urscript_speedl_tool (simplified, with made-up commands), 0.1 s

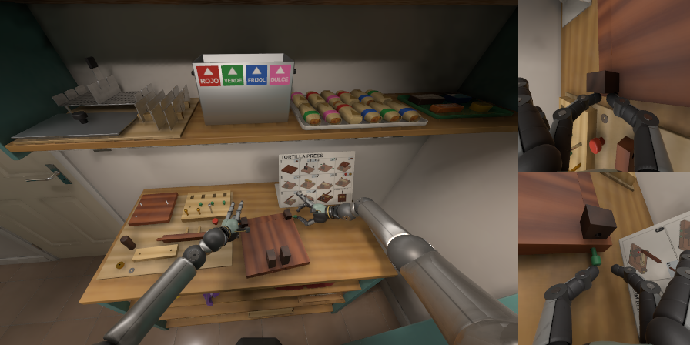R 213 756 531, -72 59 36, 0 -52 86, 17, tips 0 -16 144, 23 103 129, 0 19 146, -23 102 130. L -95 731 458, 27 67 69, 5 71 -71, 6, tips 0 13 145, 23 -102 129, 0 -11 146, -23 -99 133. Base. Head 0 41. Camera 797, 0 66 75, 100 0 0

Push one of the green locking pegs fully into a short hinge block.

right: speedl(in_tool([0.019, -0.006, 0.011, 0.00, 0.00, 0.00]), a=5)
right: rq_move(219)
right: set_thumb([0.000, -0.017, 0.012])
right: set_index([0.000, 0.000, 0.000])
right: set_middle([0.000, 0.000, 0.000])
right: set_ring([0.000, 0.000, 0.000])
left: speedl(in_tool([-0.001, 0.001, -0.005, 0.00, 0.00, 0.00]), a=5)
left: rq_move(233)
left: set_thumb([0.000, 0.000, 0.000])
left: set_index([0.000, 0.000, 0.000])
left: set_middle([0.000, 0.000, 0.000])
left: set_ring([0.000, 0.000, 0.000])
set_base([0.000, 0.000, 0.00])
set_head([0.00, 0.00])
